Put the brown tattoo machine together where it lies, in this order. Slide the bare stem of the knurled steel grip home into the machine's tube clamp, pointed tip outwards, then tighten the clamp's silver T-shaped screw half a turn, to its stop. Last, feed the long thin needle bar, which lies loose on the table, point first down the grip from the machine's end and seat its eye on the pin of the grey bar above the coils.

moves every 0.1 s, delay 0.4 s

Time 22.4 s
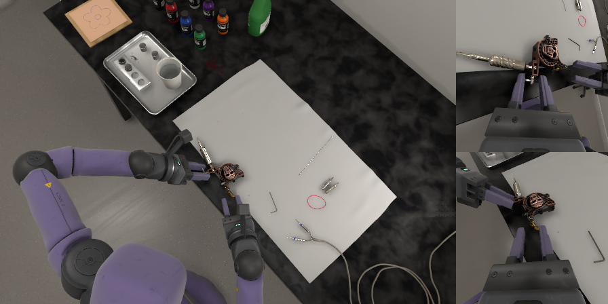C571 R504749307479541589597500523024e512748212 L489752325580560508537463415024e403697309

R498495518496493498500
R497493526495491498500
R497492527494490498500
R497492524495491498500
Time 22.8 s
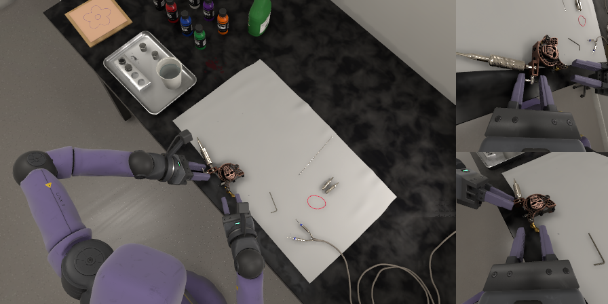C571 R504748311475543587596500527014e513747215 L489752325580560508537463415024e403697309

R498494518496493498500
R499497512497495499500
R499501505499497499500
R500503500
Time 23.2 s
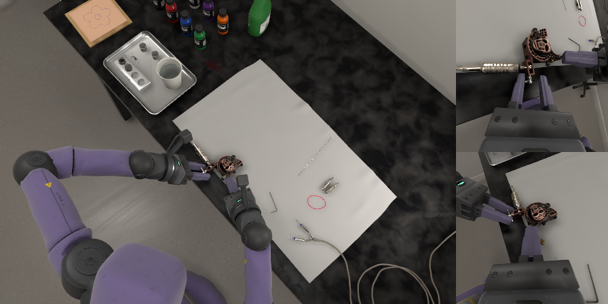C571 R503746322466550580592500539000e517738229 L489752326580560508537463415024e403697309

R500502498
hold
hold
R500495499 L497495498500500500504
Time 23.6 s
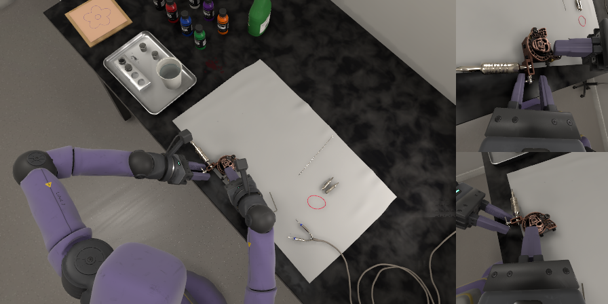C571 R503746325463553576590499544000e518734234 L489752325580560508537463415024e403697309

R502491498 L494491498500499500500
R507492497 L493490499499496500500
R512495497 L495492499497493501500
R512497498 L497494501496488503500
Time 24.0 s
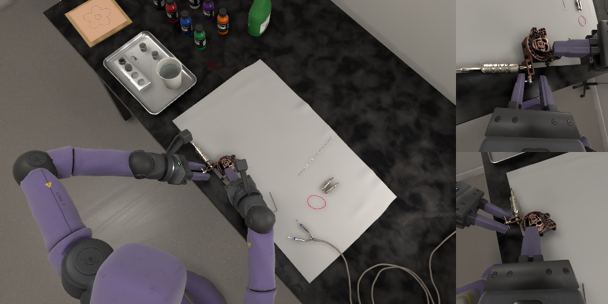C571 R503746325463553576590499544000e518734234 L488752325579560508537463415027e402697308

R509498498 L499496502495485504500
R505498498 L500497503495483503500
L501498503495482503500
L501498504495483503500
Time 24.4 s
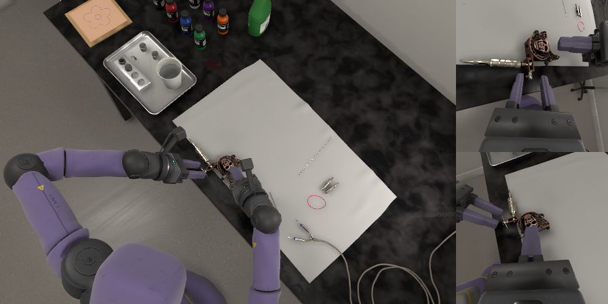C571 R507744325463553576590499544000e520732234 L486748326577562514547460421028e400695306

L501498503495483503500
L500498502495483503500
L500499503495483503500
L500499503495483503500
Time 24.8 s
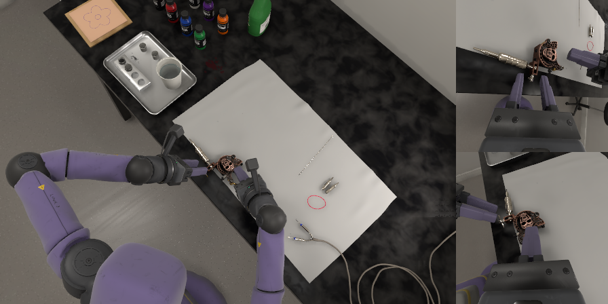C571 R509743325463553576590499544000e521732234 L486747328568568528567458439028e401695308

L500499502494483504500
L500499502494483504500
L500499502495483503500e519499510
L500498502495483503500
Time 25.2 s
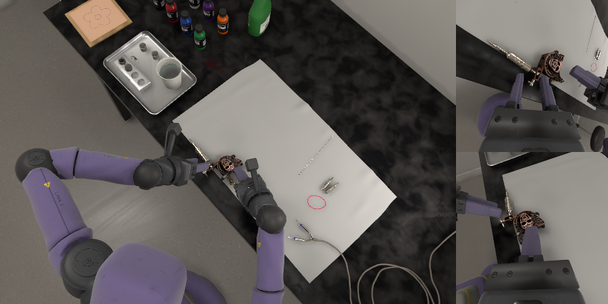C571 R509744325463553576590499544000e521732234 L486747330554574540584457466028e405697311

L500498502495483504500
L500499501495483504500
L500499501495483503500
L500499502495483503500
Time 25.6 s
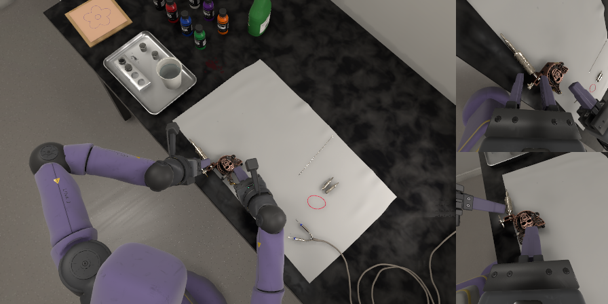C571 R509744325463553576590499544000e521732234 L486747332538581545592460493028e412697314

L500499502495483504500
L500500501495483504500
L500500500495483503500
L500500500495484503500
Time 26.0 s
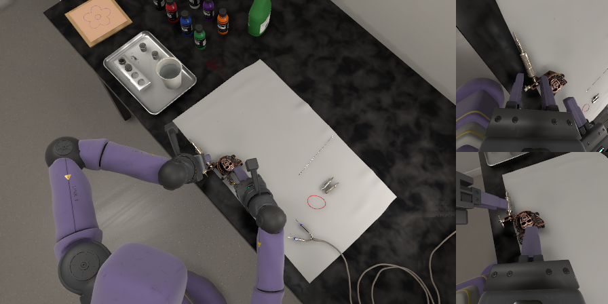C571 R509743325463553576590499544000e521732234 L486747333522586546592466521028e420697317

L500501501495485503500
L501503501496487503500
L501505501497489502500
L501509500498493501500
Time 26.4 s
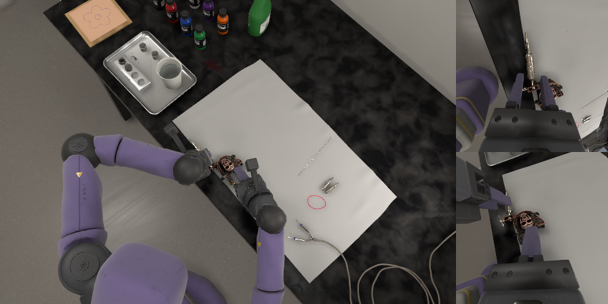C571 R509743325463553576590499544000e521732234 L486747334507590543586472543028e427697319

L501512500499497501500
L501511500
L501507500
L500503499
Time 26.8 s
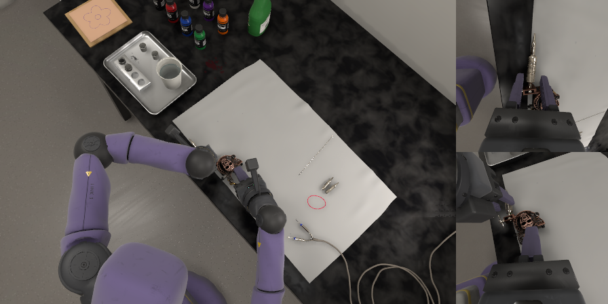C571 R509744325463553576590499544000e521732234 L487750335497592539578478559028e432698319

hold
hold
L500499499500500500472
hold
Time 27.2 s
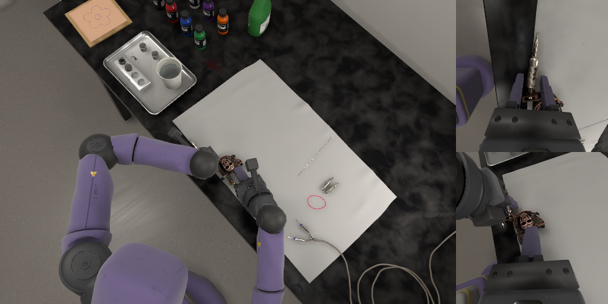C571 R509743325463553576590499544000e521732234 L487754336497592538578478559028e433700319

hold
hold
hold
hold
hold
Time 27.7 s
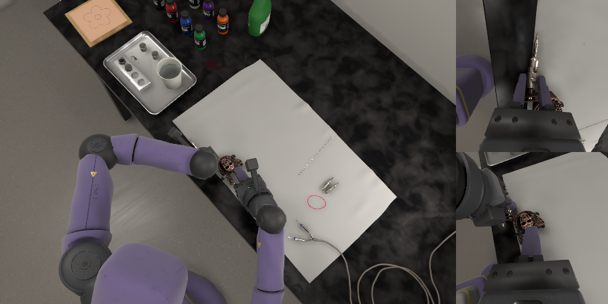C571 R509743325463553576590499544000e521732234 L487754336497592538578478559016e433700319

hold
L499499499
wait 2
L500499500501501501500
L500498500502502501500
L501498501503504501500
L501498501503506502500
L501498501502507502500
L501498502502508501500
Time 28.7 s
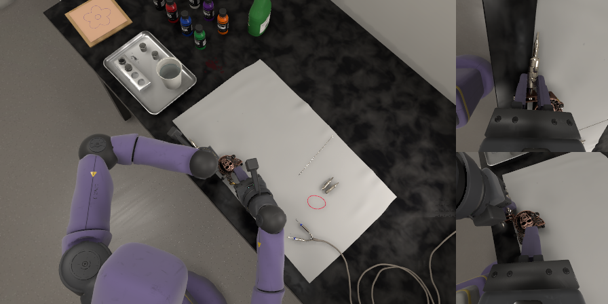C571 R509743325463553576590499544000e521732234 L487754336496592539578478558016e434700319

L501498502503507501500
L501498500503505501500
L500499499502500501500
L499499499500496500500
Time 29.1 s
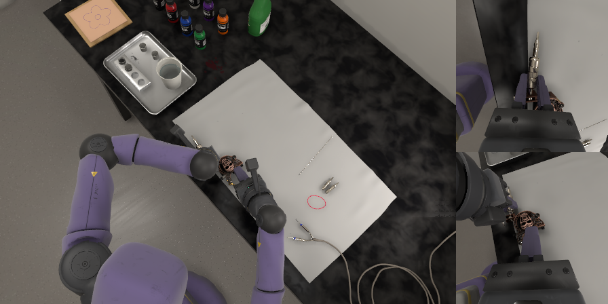C571 R509744325463553576590499544000e521732234 L488754338499590543585478548016e433700319

L498499498500495500500
L498499499501495500500
L497499501500497500500
L497499503
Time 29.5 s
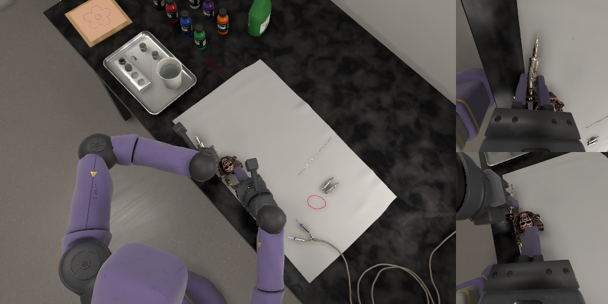C571 R509743325463553576590499544000e521732234 L488753338498589545585478547016e434700319

L496499504
L496499504
L496498504
L496498505
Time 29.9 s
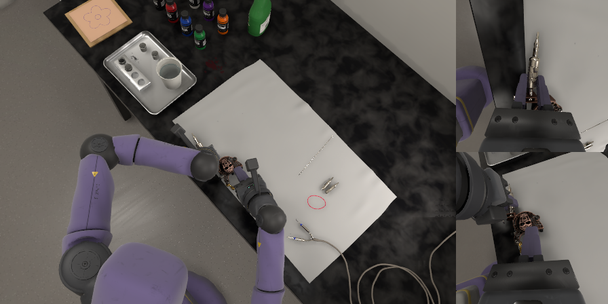C571 R509744325463553576590499544000e521732234 L487754339496589545583478551016e434700319

L497499504
L498499502
hold
L499498499
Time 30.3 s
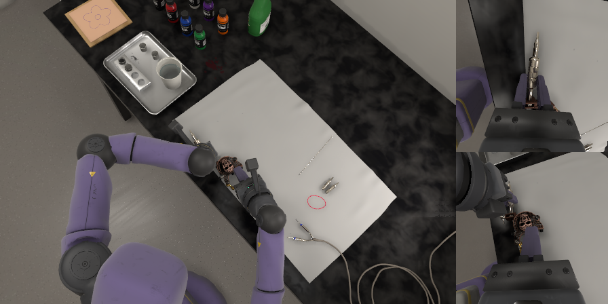C571 R509744325463553576590499544000e521732234 L486753341496589545583478551016e432700319

hold
hold
L501499498501502500500
L502499497501504501500
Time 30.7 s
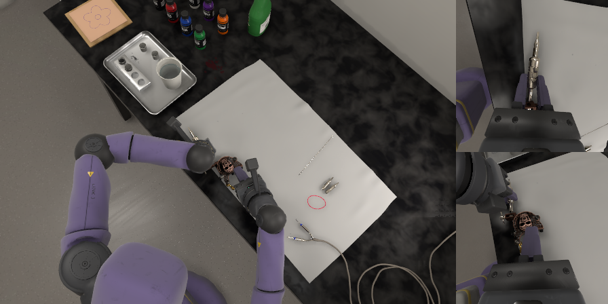C571 R509743325463553576590499544000e521732234 L485753343496589545583478551016e431700319

L502499496
L502499496
L502499496
L501499496
L500499496
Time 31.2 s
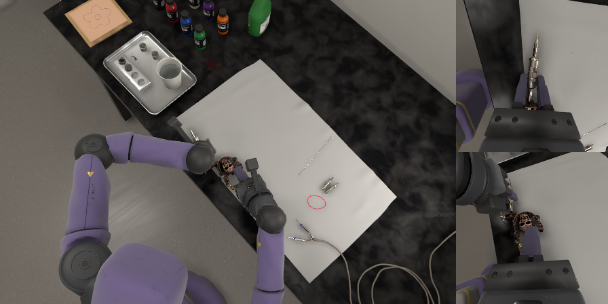C571 R509744325463553576590499544000e521732234 L485753342497589546585478548016e432700319

L500499497
L501499497
L501499497
L501498496
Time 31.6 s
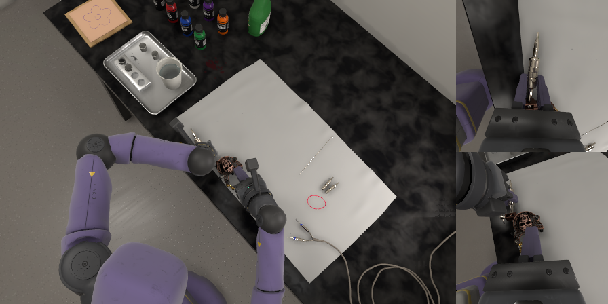C571 R509744325463553576590499544000e521732234 L486753341497589546585478547016e432700319

L501498495
L502499495
L502499496
L501499496
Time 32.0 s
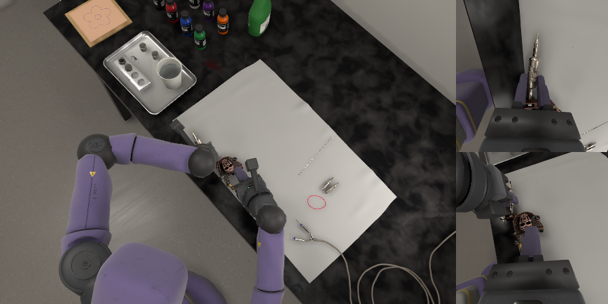C571 R509744325463553576590499544000e521732234 L487753340497589546585478548016e433700319

L501499495
L501499496
L501499497
hold
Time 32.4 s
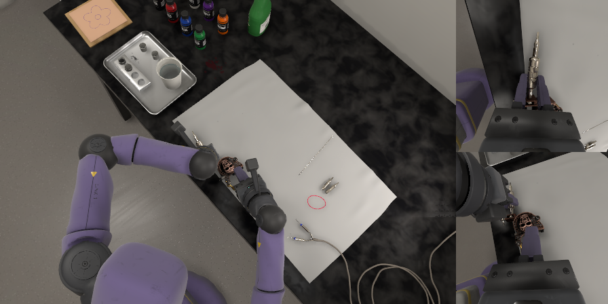C571 R509744325463553576590499544000e521732234 L487753339497589546585478548016e434700319

L500499498
L500499498
hold
hold
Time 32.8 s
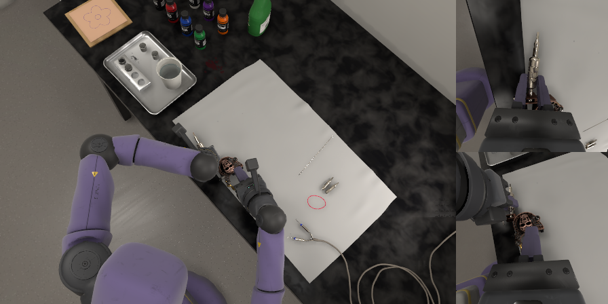C571 R509744325463553576590499544000e521732234 L488753338497589546585478548016e434700319

L499499498500498500500
L499499497500497500500
hold
L500499497
hold
L500499497
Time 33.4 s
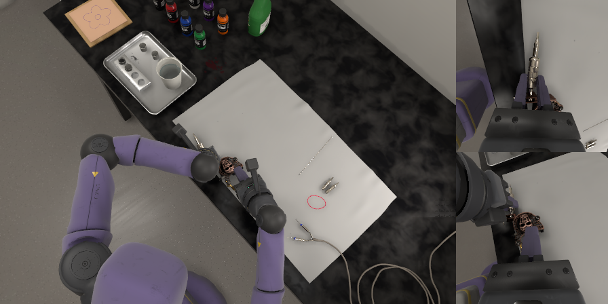C571 R509744325463553576590499544000e521732234 L488753338496589545584478549016e434700319

hold
hold
hold
L500500499500500500515
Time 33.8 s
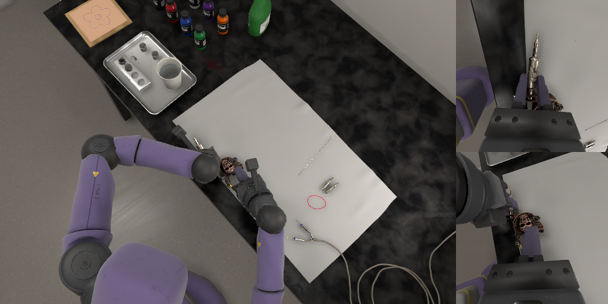C571 R509744325463553576590499544000e521732234 L488753337496589545584478550016e435700319

L500500499500500500508
hold
hold
hold
hold
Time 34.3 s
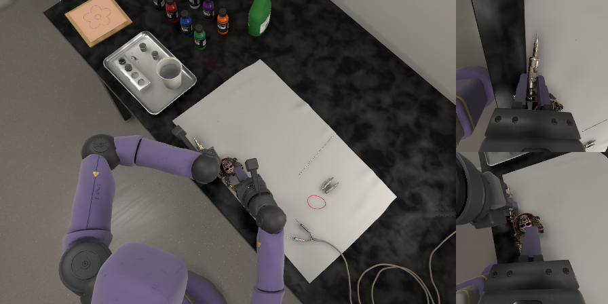C571 R508743325463553576590499544000e521732234 L488754337496589545584478550029e435700319

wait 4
L499493498
R499499499 L498487497501500500500
R498499499500499500500 L498485497503503500500
R497499500500498500500 L498485496504508500500
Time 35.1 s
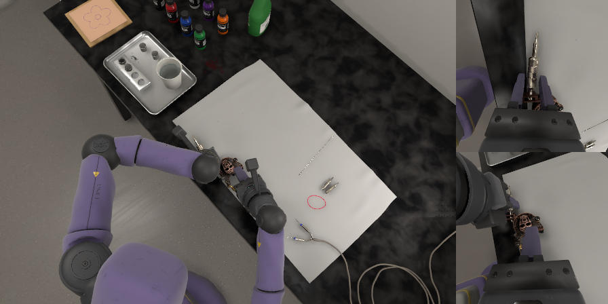C571 R509744325463553576590499544000e521732234 L488753337496589545584479550024e435700319

R497499500499497500500 L498488496506512501500
R497499500499496499500 L498493496508514501500
R496499501499496499500 L499496496508516501500
R495499501499496499500 L499498495508516502500
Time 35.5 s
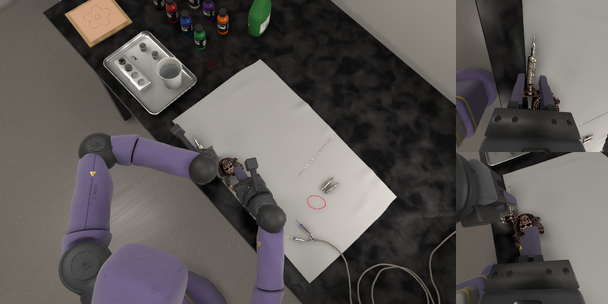C571 R508744325462553576589499545000e521732235 L487748336499587548587477544024e433698319

R495498501499495500500 L499499495508516501500
R495498501499494500500 L500499495508516501500
R494499501499494499500 L500499495509516501500
R495499502499495499500 L500499495509516501500
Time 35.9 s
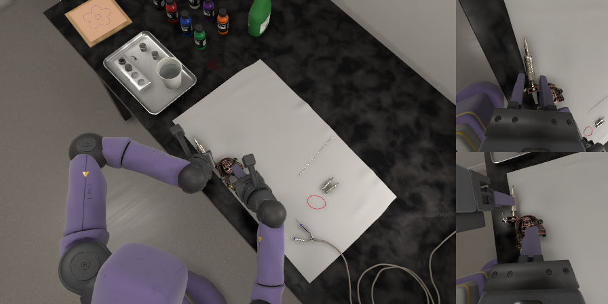C571 R506744326458555572586499551000e520729237 L487746335510581558595475519024e428698319

R496499501499496499500 L499500495508516501500
R496499500499496499500 L499500495508516501500
R496500500499496500500 L500499494508516501500
R496499500499497500500 L500499494508516501500
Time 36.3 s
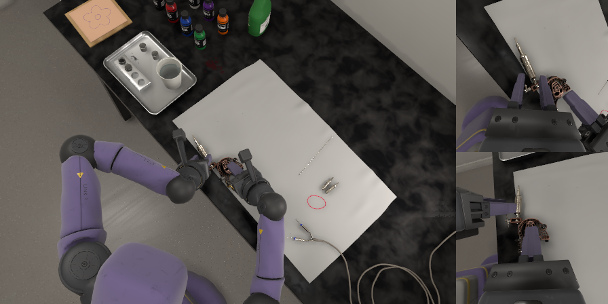C571 R504744328452557567581500558000e520726241 L487746333524573564597475492024e423699318

R497499500500498499500 L500499495508516501500
R498500499500498499500 L500500494509516501500
R498501499499498500500 L500500494509516501500
R498502499 L500499494508516501500
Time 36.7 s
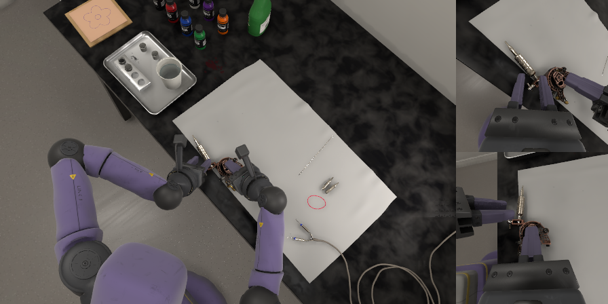C571 R502744329448558563577500563000e518723243 L487746331541565564590480462024e417699316

R499502498500499500500 L499500493508516501500
R499501497 L499500493508516501500
R500501497 L500499494507515501500
R500501497 L500499495507513500500
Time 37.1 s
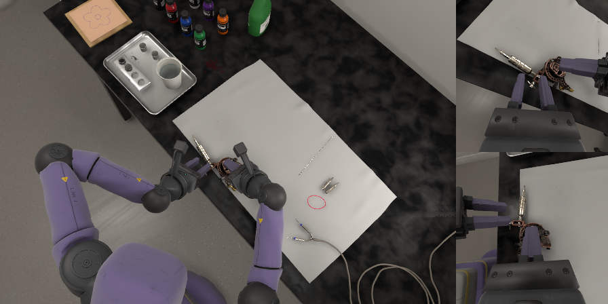C571 R502745330447559561576501565000e518722245 L487746329556557560578488439024e410699313

R500501498 L499500495506510500500
R499501498 L499500496504508501500
R499501497 L500499497502505501500
R500502498 L500499498501503500500
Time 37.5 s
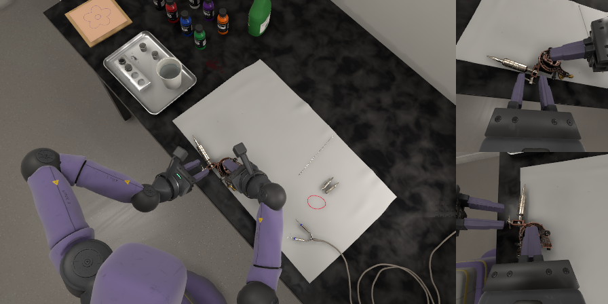C571 R502746330447559561576500565000e517722245 L487746327567551553563497423024e405698310

R500502498
hold
hold
hold
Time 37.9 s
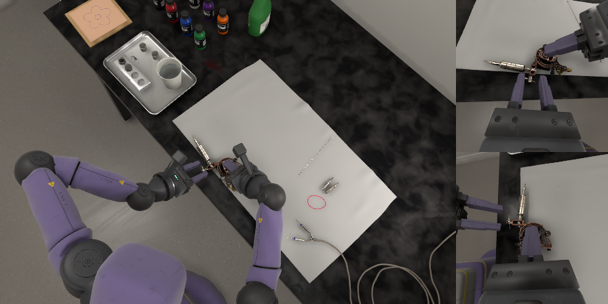C571 R502746330447558561576500565000e517722245 L486746326571550550557500418024e403698309

hold
L501504501501500500500
L502508503501501500500
L502510504
L502510503
L501507501
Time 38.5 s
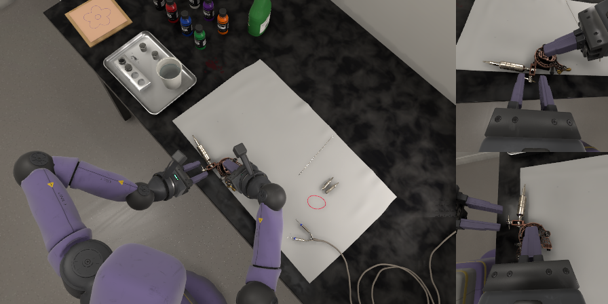C571 R502746330447558561576500565000e517722245 L487748327571550550557500418024e404698309

L500505499
L500504499
L500503499
L500502499
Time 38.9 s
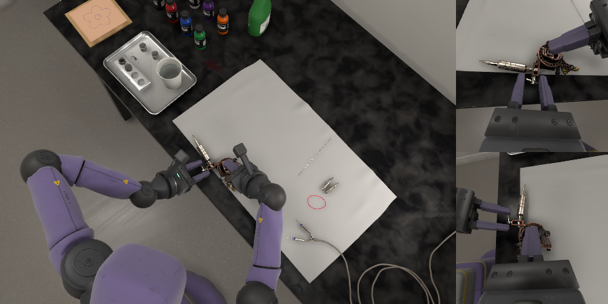C571 R502746330447558561576500565000e517722245 L488752328571550549557500418024e406699310

hold
L499499499498500500500
L500499499496501499500
L500499499493502498500
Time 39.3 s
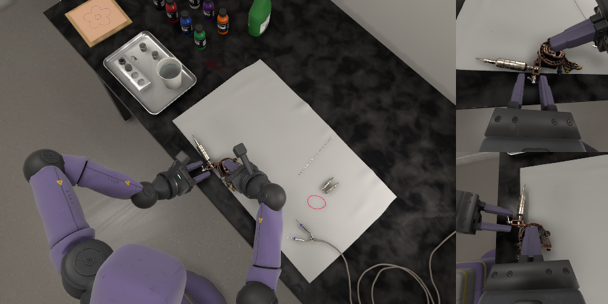C571 R502746330447558561576500565000e517722245 L488753328571550549557500418024e407700311

L500498499489503498500
L501498498486503498500
L501498498484504497500
L500498498485504497500
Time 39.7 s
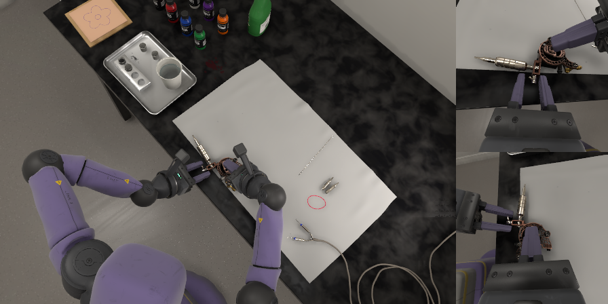C571 R502746330447558561576500565000e517722245 L488753328573553543555492417024e405699310

L500497498487503498500
L500498498489503499500
L501498498492502498500
L501498499495501498500
